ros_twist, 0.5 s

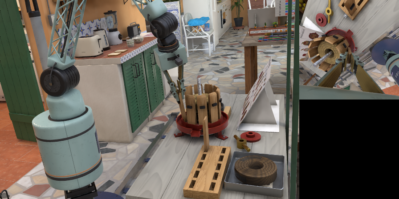R 522 -250 227, 18 20 -96, -98 11 -16, 11. Base. Camera 13 -1497 690, 27 91 -33, 94 -32 -13

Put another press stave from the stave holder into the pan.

twist: {linear: {x: 0.042, y: 0.042, z: -0.010}, angular: {x: -0.27, y: 0.21, z: 0.02}}
gripper: {position: 0.000}
cmd_vel: {linear: {x: 0.000, y: 0.000}, angular: {z: 0.000}}
